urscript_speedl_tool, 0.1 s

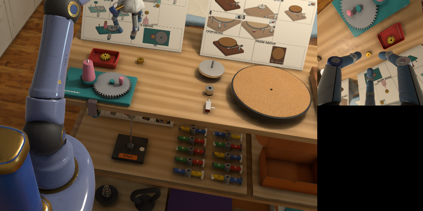R -42 794 1206, -1 100 -2, -37 1 93, 48, tips 0 -32 147, 27 16 147, -28 16 147. Base. Camera 966, 5 69 72, 100 -8 0

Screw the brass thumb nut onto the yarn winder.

speedl(in_tool([-0.155, 0.055, 0.136, 0.00, 0.00, 0.00]), a=5)
rq_move(169)
set_thumb([0.000, 0.000, 0.000])
set_index([0.000, 0.000, 0.000])
set_middle([0.000, 0.000, 0.000])
set_base([0.000, 0.000, 0.00])
